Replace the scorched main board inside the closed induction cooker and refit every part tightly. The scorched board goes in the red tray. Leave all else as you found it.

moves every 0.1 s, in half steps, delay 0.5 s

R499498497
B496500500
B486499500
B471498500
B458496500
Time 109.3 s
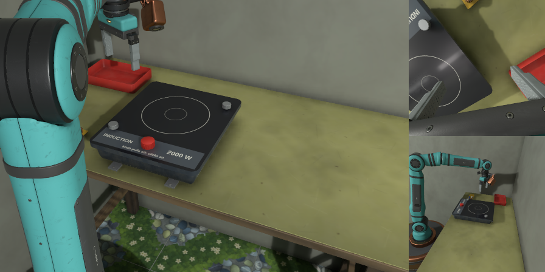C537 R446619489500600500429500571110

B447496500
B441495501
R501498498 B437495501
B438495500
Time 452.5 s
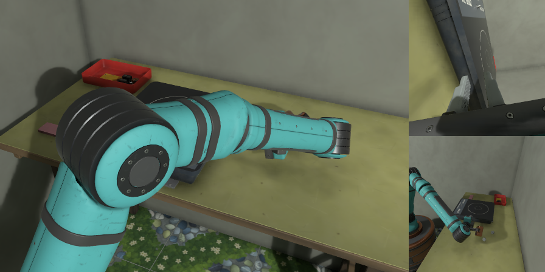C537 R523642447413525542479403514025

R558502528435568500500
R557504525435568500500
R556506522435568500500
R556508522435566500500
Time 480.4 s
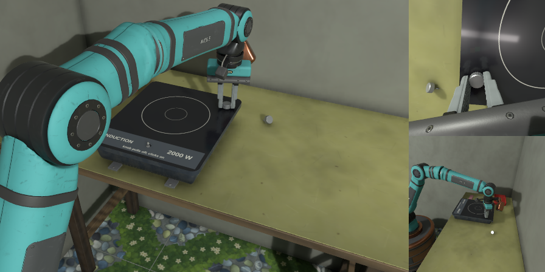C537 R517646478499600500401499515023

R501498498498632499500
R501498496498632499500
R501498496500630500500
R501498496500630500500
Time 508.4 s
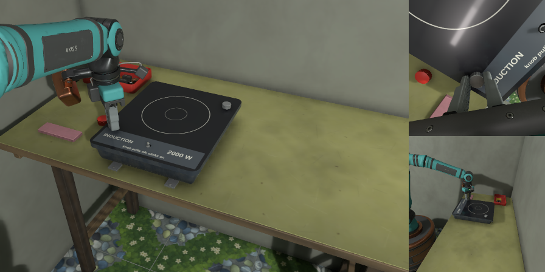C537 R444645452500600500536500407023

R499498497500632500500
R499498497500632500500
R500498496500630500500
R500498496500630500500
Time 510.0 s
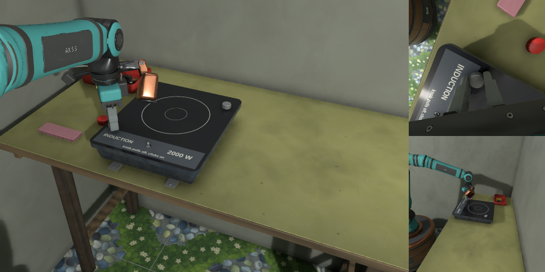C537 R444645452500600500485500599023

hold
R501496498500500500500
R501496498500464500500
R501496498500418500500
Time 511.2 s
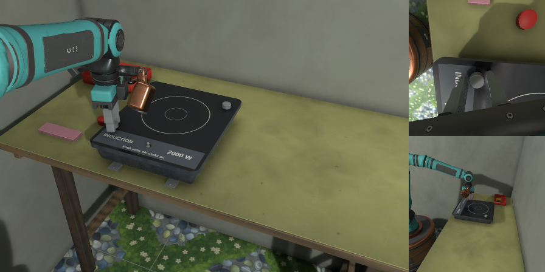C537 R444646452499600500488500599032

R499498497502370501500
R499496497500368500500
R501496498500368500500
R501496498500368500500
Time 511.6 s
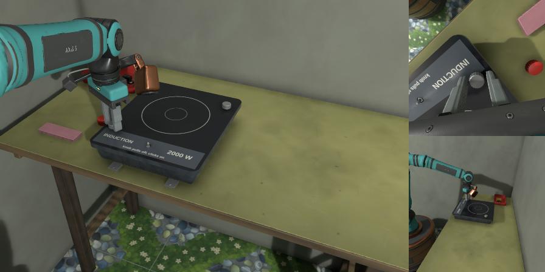C537 R444645452500600500419500559032

R501498498500370500500
R501498496500370500500
R499498497500370500500
R499496497501368503500
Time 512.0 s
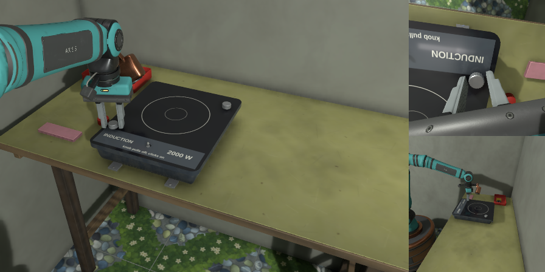C537 R444645452500600500402500482032

R499496497499368502500
R501496498500368500500
R501498498500370500500
R501498498500370500500
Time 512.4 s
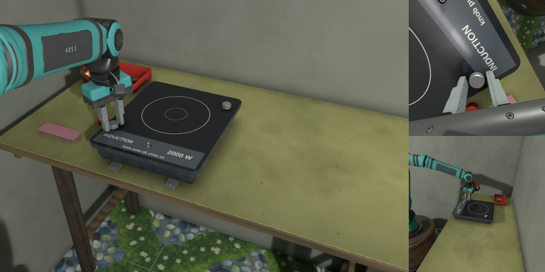C537 R444646452500600500446500416032

R501498496500370500500
R501496498500370500500
R499496497500396500500
R499496497500440500500
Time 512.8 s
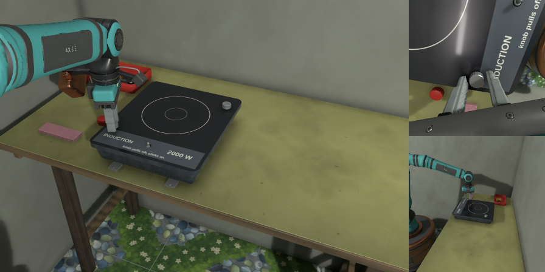C537 R444645452500600500524500403032

hold
hold
hold
R501498498500502500468
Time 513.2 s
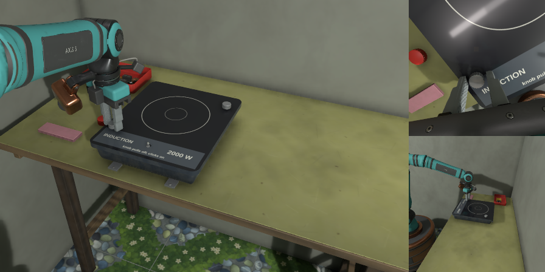C537 R444645452500600500585500448032

hold
hold
hold
R501498498500510500500
R501498498500550500500
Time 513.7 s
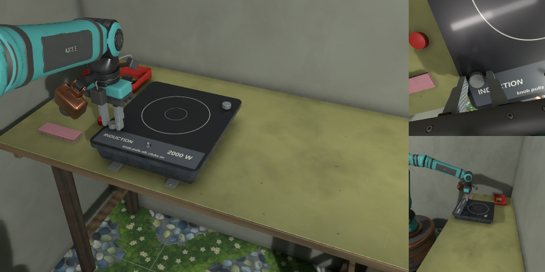C537 R444645452500600500590500456032

R501498498500592500500
R501498498500620500500
R501498498500628500500
R501498498500630500500
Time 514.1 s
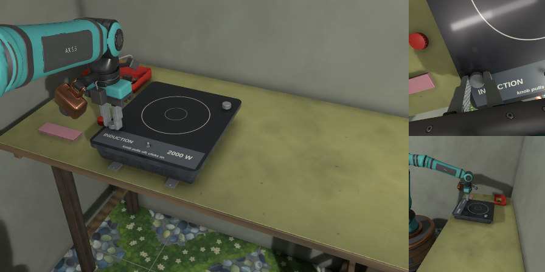C537 R444645452500600500589500454023

R501498498500632500500
R501498498500632500500
R501498498500632500500
R501498498500630500500
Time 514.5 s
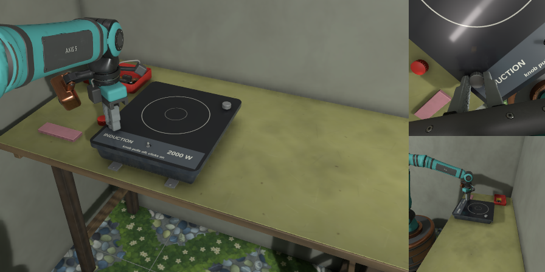C537 R444645452500600500553500415023

R501498498500630500500
R501498498498632499500
R501498498498632499500
R500498496498632499500
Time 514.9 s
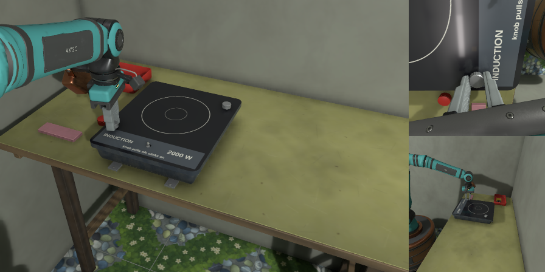C537 R444646452499600500474500403023

R500498496500630500500
R500498496500630500500
R500498496500632500500
R500498496500632500500
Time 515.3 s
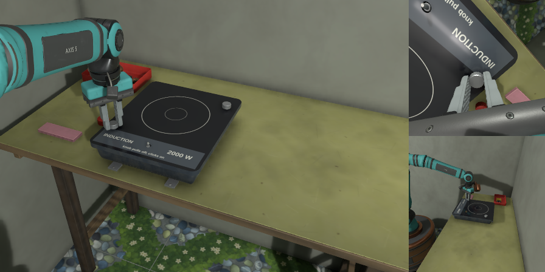C537 R444646452500600500408500462023

R500498496500632500500
R500498496500630500500
R499498497499630502500
R499498497499632502500
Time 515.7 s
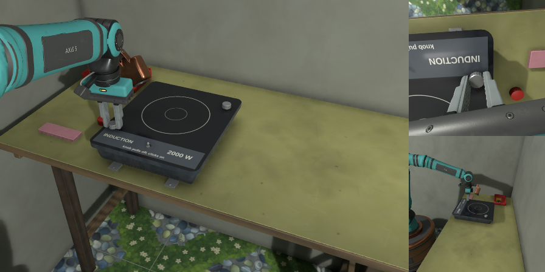C537 R444646452500600500405500531023

R499498497499632502500
R499498497500632500500
R499498497500626500510
R499498497500590500509
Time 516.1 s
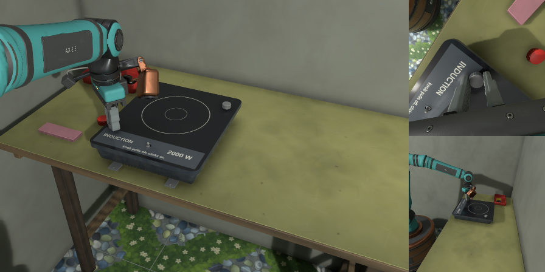C537 R444646452500600500467500595023

R499498497500546500500
hold
hold
hold
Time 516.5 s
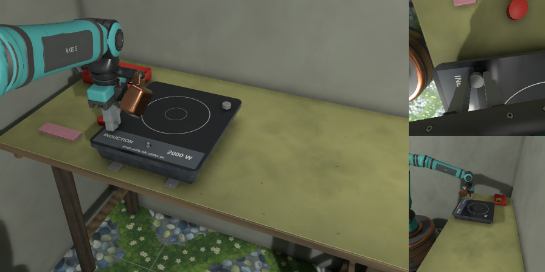C537 R444646452500600500546500589023

hold
hold
R501496498502494501500
R501496498502460501500
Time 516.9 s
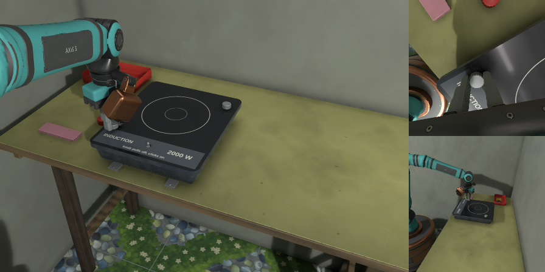C537 R444646452500600500564500577031

R501496498500416500500
R499496497500382500500
R499498497500370500500
R500498496500368500500
R501498496500370500500
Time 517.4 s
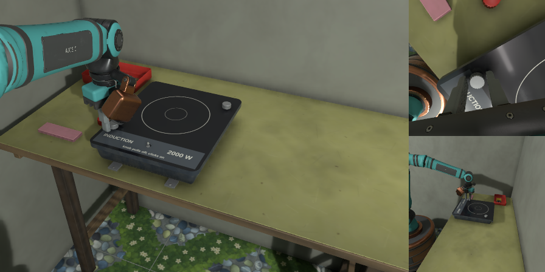C537 R444646452500600500561500579032

R501496498500370500500
R501496498502370501500
R499496497502368501500
R500498496502368501500
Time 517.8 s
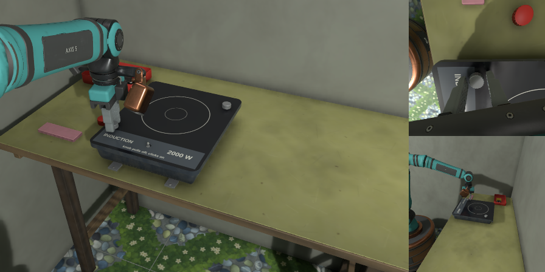C537 R444646452500600500496500600032

R499498497502368501500
R501498498500370500500
R501496498500370500500
R501496498500370500500
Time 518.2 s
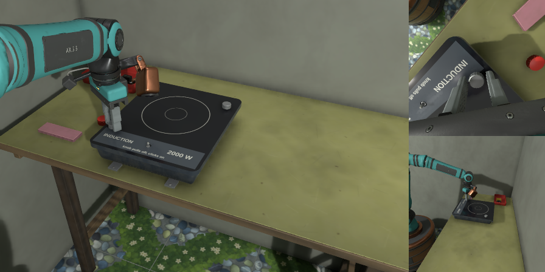C537 R444646452500600499432500573032

R499496497502368501500
R499498497502368501500
R501498496502368501500
R501498498500370500500
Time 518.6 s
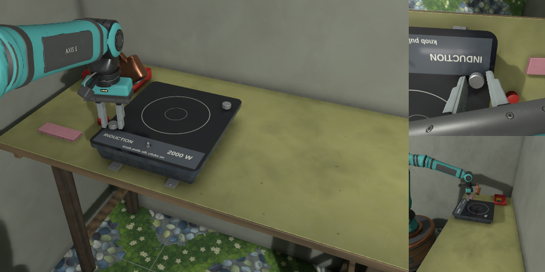C537 R444646452500600500400500490032

R501496498500370500500
R499496497500370500500
R501496498500368500500
R501498498500368500500
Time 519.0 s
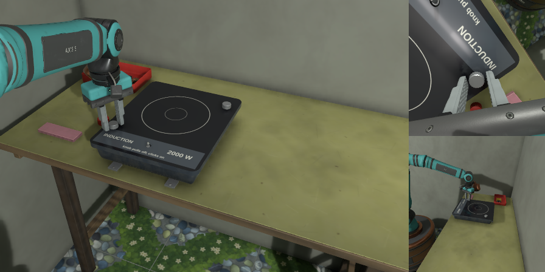C537 R444646452500600500431500427032

R501498498500368500500
R499498497500370500500
R500496496500402500500
R499496497500446500500
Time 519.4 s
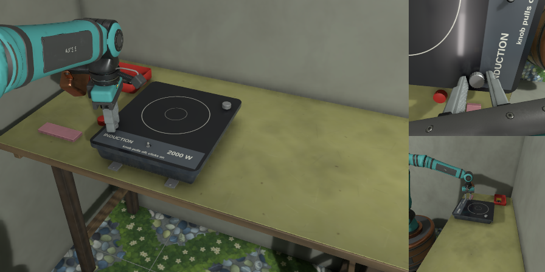C537 R444646452500600500506500400032

hold
R501498498
hold
R501498496500500500468
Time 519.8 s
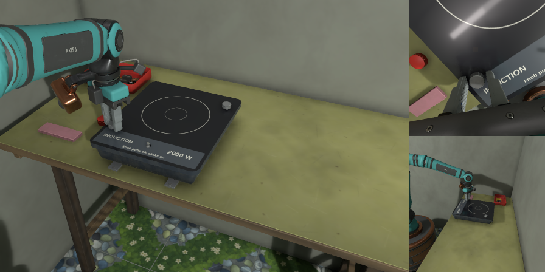C537 R444646452500600500577501436032

hold
hold
hold
R499496497500502500500
